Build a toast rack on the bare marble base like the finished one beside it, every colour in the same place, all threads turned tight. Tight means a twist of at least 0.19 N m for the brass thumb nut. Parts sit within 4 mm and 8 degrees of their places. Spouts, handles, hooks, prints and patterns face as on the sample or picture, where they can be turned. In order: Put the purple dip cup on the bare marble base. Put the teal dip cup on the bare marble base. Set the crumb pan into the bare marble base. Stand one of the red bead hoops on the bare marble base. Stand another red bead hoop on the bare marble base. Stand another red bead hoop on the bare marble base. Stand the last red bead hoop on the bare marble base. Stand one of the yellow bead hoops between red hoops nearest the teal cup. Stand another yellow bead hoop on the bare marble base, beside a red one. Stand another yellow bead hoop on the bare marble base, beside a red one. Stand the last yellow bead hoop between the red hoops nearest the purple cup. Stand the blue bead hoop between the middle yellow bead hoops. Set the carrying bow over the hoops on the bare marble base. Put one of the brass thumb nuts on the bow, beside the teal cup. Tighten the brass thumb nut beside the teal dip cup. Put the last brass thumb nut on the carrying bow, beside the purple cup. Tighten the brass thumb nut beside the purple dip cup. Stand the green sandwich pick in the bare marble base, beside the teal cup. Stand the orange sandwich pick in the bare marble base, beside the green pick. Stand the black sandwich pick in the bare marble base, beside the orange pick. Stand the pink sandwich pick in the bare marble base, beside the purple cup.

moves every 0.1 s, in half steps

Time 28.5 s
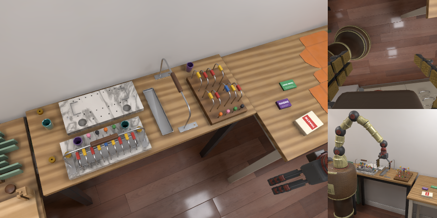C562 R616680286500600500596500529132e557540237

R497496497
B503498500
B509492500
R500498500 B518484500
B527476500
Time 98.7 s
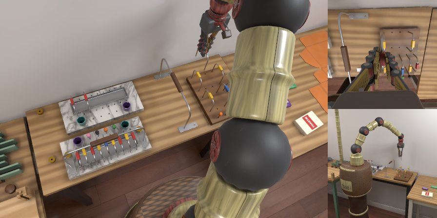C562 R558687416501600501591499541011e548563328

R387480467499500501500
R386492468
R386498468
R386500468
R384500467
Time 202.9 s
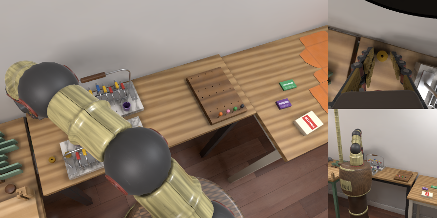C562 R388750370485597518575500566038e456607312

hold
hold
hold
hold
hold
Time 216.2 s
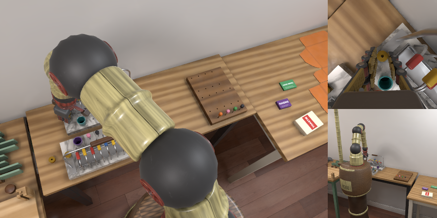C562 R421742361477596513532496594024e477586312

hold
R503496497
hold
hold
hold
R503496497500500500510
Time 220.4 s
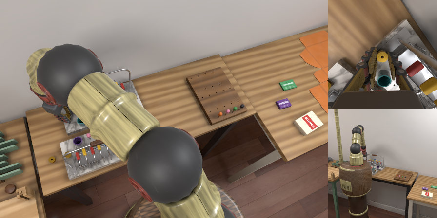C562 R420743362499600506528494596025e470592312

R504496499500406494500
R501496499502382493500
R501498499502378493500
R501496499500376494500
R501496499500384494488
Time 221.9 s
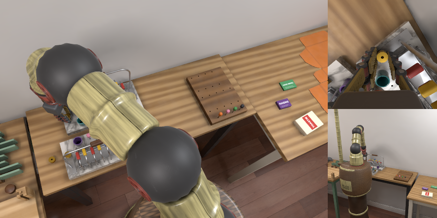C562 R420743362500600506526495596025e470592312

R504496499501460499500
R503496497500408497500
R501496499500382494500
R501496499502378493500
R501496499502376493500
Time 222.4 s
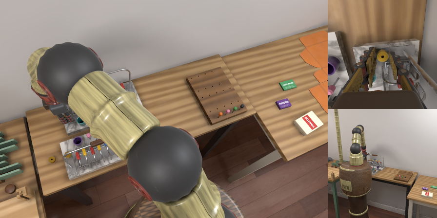C562 R421743362499600506455494589030e470592312

R501496499500384494488
R501496499499424496500
R503496497500476497500
R503496497501540501500
R501494499500592506500
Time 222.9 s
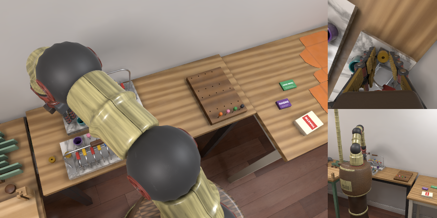C562 R420743362499600506421496561027e469592312

R504496499500618508500
R506496497500624508500
R506496497500624506500
R506496497500618506506
R506496497501578504500
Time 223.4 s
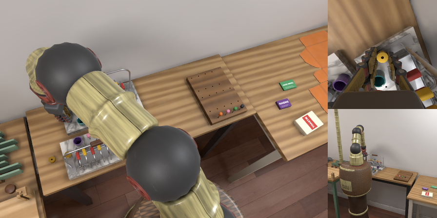C562 R420743362500600506516494599024e469592312

R506496497500526503500
R506496497500460497500
R504496499500406494500
R501496499500380494500
R501496499500376494500
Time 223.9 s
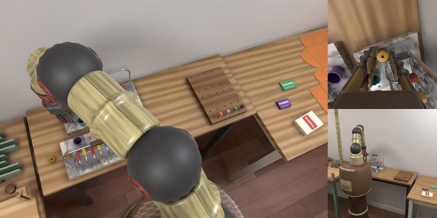C562 R421743362499600506476494597030e469592313

R501496499502376493500
R501496499502384493488
R503496497502424496500
R501496499500476500500
R503496500500542503500
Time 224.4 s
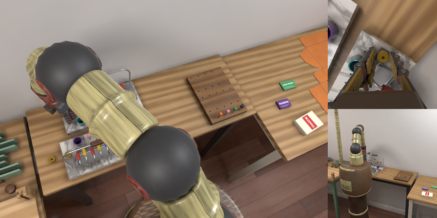C562 R420743361499600506415496553029e469592313

R503496500500592506500
R506496497500618506500
R506496497498624507500
R506496497500626508492
R506496497501618507510
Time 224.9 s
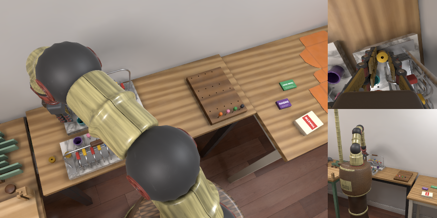C562 R420743362499600506495494600024e469592313

R503496497501578504506
R503496497500526500500
R504496499500460497500
R504496499500406494500
R503496497500380494500
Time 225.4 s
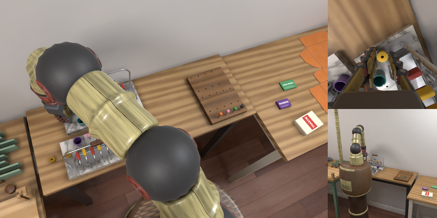C562 R421743362500600506497494600030e469592313

R501496499500376494500
R501496499500376494500
R501496499500384494488
R501496499502424496500
R503496497501476499500
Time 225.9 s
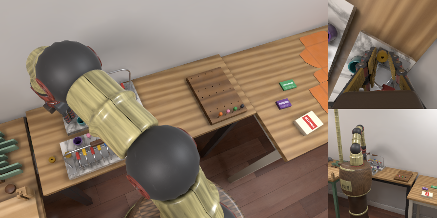C562 R420743362499600505415496553025e469592313

R504496496500542503500
R504496496500592506500
R506496497498620507492
R504496496500626508500
R504496496501626507500
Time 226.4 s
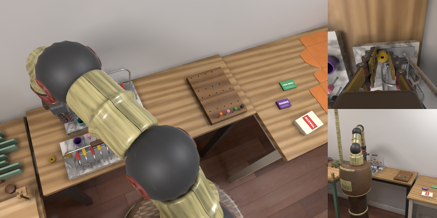C562 R420743362499600506473494596024e469592313

R503496497500618506510
R503496497500580506506
R504496499500528503500
R504496499501460499500
R504496499500406494500
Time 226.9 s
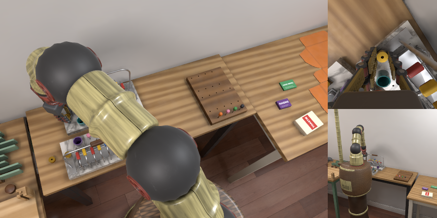C562 R420743362499600506518494598027e469592313

R501494499502380493500
R501496499500376494500
R501496499500376494500
R503496500500384494488
R501496499502424496500
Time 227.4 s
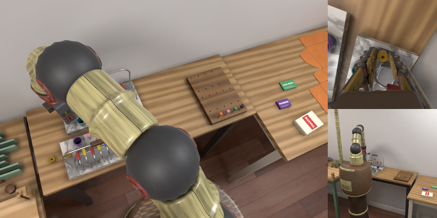C562 R420743362499600505422496562027e469591313

R503496497501468499500
Re497518500
hold
R504498496500500500492
hold
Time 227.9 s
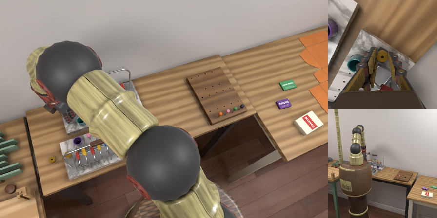C562 R420743362499600506414496550024e469592313

hold
R504498496500550503500
R504498496500600506500
R504498496498624507500
R503498497500626508500
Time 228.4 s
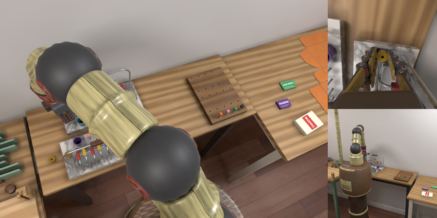C562 R420743362500600506452495588024e469592313

R503498497500626508500
R503498497501616507510
R503496497501576504505
R503496497501526501500
R503496500501458499500
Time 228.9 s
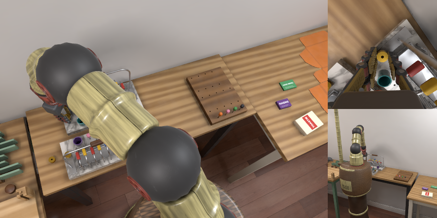C562 R420743361500600506528495596024e469592312

R503496500502406496500
R501496499500382494500
R501496499500376494500
R503496497502376493500
R501496499502384493489
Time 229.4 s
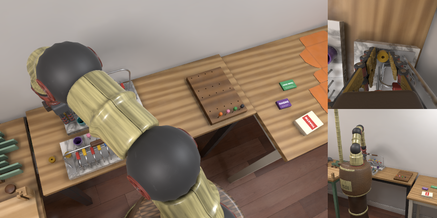C562 R421743362499600506436495577029e469592313

R501496499502424496500
R503496497500474500500
R504496496500542503500
R504496496500594506500
R504496496498620507492
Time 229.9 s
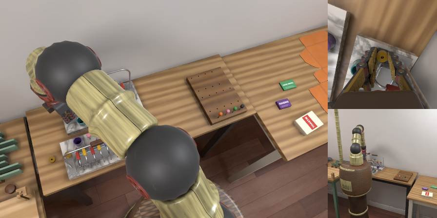C562 R420743362499600506434495575024e469592313

R504496496500626508500
R503496497500626508500
R503496497500618506510
R503496497500578506506
R504496499500526503500
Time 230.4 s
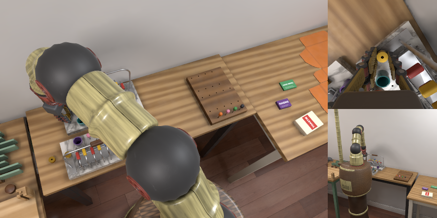C562 R420743362500600506527494596024e469592312

R504496499500460497500
R503496497500408494500
R501496499500380494500
R501496499500376494500
R503496500500376494500
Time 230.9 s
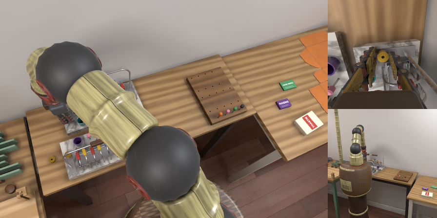C562 R421743361499600505455495589030e469592313

R501496499500384494488
R501496499502424496500
R503496497501476499500
R504496496500542503500
R504496496500592506500
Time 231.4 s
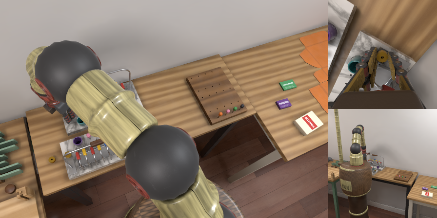C562 R420743362499600506421496561024e469592313

R504496496498620507492
R504496496500626508500
R504496496500626508500
R503496497500618506510
R503496497500578503506
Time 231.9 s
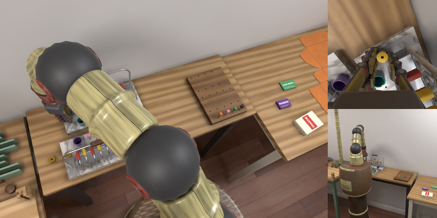C562 R420743362499600506515494599024e469592313

R503496497501528501500
R503496497500460500500
R504496499500408497500
R503494500500382494500
R501494499502376493500
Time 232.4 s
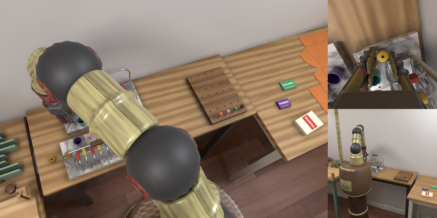C562 R421743362499600505476494597030e469592313

R501496499502376493500
R501498499502384493488
R501496499502424496500
R503496497499474499500
R506496497500540503500
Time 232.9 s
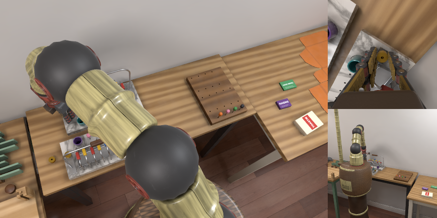C562 R420743362499600505415496552024e469592313

R506496497500594506500
R506496497501620507493
R506496497500626508500
R504496499500626508500
R504496499500618506510
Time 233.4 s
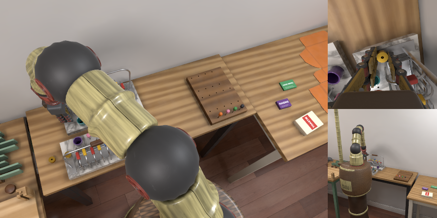C562 R420743362499600506495494600024e469592313

R504496499500578503506
R504496499500528503500
R504496499500462500500
R504496499500408494500
R501496499502382493500
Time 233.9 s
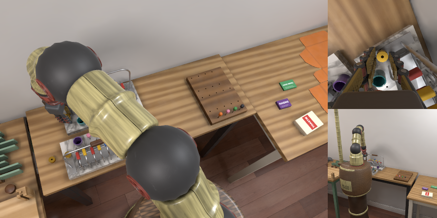C562 R421743362499600506497494600030e469592313

R500496497502376493500
R503496497500376494500
R501496499500384494488
R503496500502424496500
R503496497501476499500
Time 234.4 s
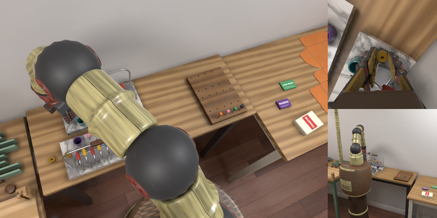C562 R420743362499600506416496553025e469592313

R504496496500542503500
R504496496500592506500
R504496496498620507492
R504496496498626507500
R503496497500626508500
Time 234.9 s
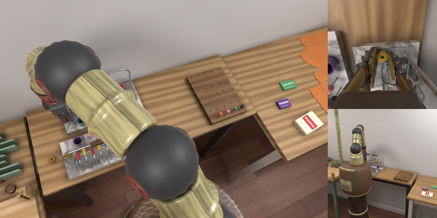C562 R420743362499600506473495596024e469592313

R503496497501618507510
R503496497501578504506
R503496497500526503500
R504496499500460500500
R504496499500406494500
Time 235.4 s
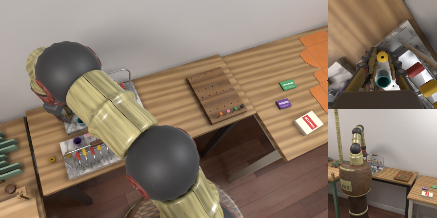C562 R420743362499600506518495598024e469592313

R503496497502380493500
R503496497502376493500
R503496497502376493500
R503496497502382493492
R501496499502422496500
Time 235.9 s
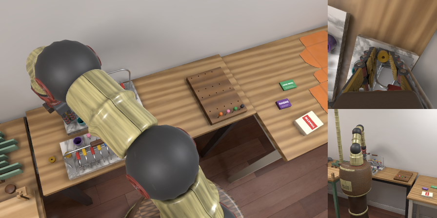C562 R420743362499600506422495563027e469591313

R504496499500466497500
hold
hold
R506498497500550503492
R506498497500600506500
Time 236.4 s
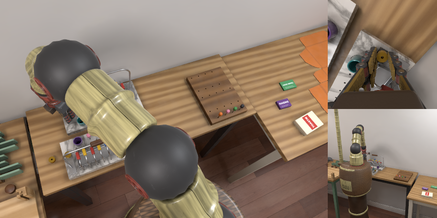C562 R420743362499600506420496559024e469591313

R504498496498624507500
R504498496500626508500
R504498496500626508500
R504498499501618507510
R504498499501580504506
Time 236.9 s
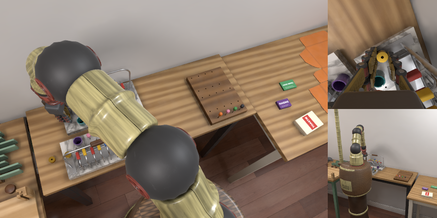C562 R420743362499600506515494599024e469592313

R504496499501528501500
R503496497500460497500
R501496499499408496500
R501496499500382494500
R503496500500378494500
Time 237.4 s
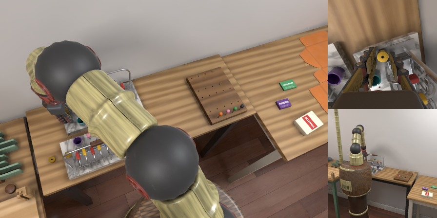C562 R421744362499600506476494597030e469592313

R501496499502376493500
R501496499502384493488
R501496499502422496500
R503496497500474500500
R504496496500542503500
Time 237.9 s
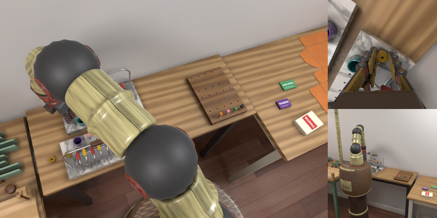C562 R420743362499600506415496552025e469591313

R504496496500594506500
R504496496498620507492
R504496496500626508500
R504496496500626508500
R503496497501618507510
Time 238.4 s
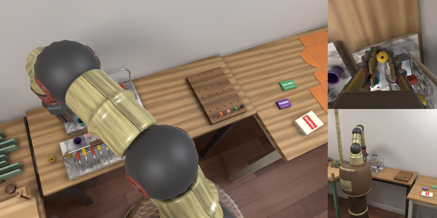C562 R420743362499600506495494600024e469592313

R503496497500578506506
R504496499499528501500
R504496499500460497500
R501496499502408496500
R501498499500382494500
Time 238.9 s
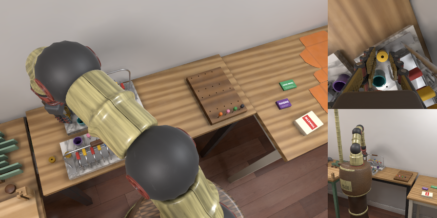C562 R421744361499600506497494600030e469592313

R501496499500378494500
R503496500502376493500
R501496499502384493488
R503496497500424494500
R503496497499474499500
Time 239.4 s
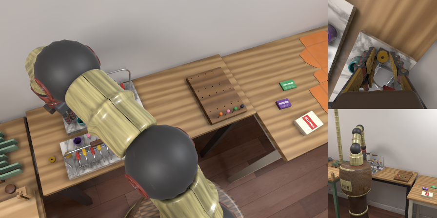C562 R420744362499600506416496554030e468592313

R503496497500540503500
R503496500500592506500
R506496497501620507500
R506496497500626508500
R506496497500626508492
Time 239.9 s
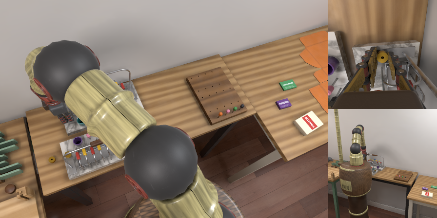C562 R420744362499600506473494596024e469592313

R504496499498616507510
R504496499500576503506
R504496499501532501500
hold
R504496499500502500500
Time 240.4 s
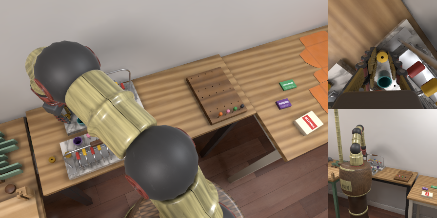C562 R421744362499600506529494595029e469592313

R501494499500502500500
R501496499500494500500
R501496499500452497500
R503498497500406494500
R501496499500382494500
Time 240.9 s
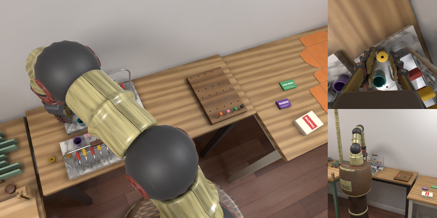C562 R420744362500600506497494600030e469592313

R503496497500376494500
R503494500500376494500
R503496497500384494488
R501496499502424496500
R503498497501476499500
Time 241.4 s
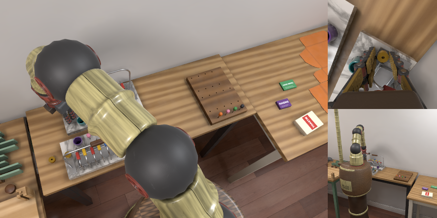C562 R420744362499600505416496553030e469591313

R503496497500542503500
R503496497500592506500
R506496497500618506500
R506496497498624507500
R506496497500624508492
